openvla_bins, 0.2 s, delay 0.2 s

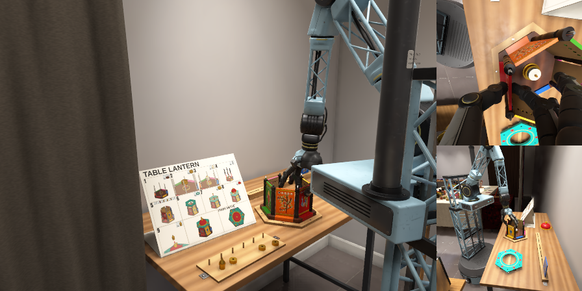R 351 182 1243, -3 96 29, -59 -25 77, 1, tips 0 -14 176, 30 98 175, 0 10 179, -30 98 175. Base. Camera 1377, -2 -98 -21

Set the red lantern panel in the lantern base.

128 128 128 128 128 128 0 128 127 128 128 131 126 128 129 128 128 131 126 128 128 128
